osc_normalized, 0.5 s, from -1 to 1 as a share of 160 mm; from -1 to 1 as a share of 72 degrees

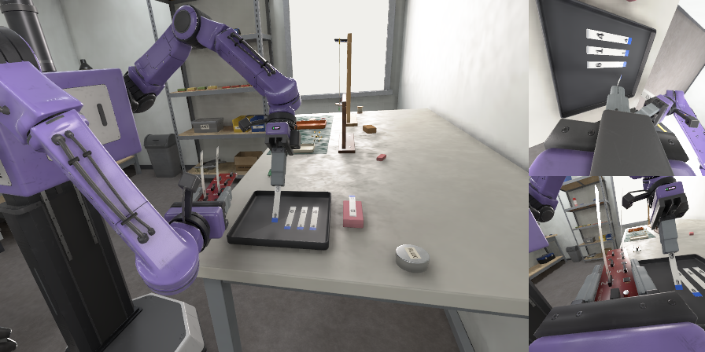R 497 -24 88, -26 97 0, 97 26 0, 49. L 597 87 82, 8 -57 -82, 12 -81 57, 0. Camera 816 -465 330, -39 85 -37, 92 38 -9

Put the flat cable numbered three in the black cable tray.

[0.000, 0.000, 0.000, 0.000, 0.000, 0.000, 0.17, -0.012, 0.082, -0.189, -0.001, 0.004, 0.001, 0.27]
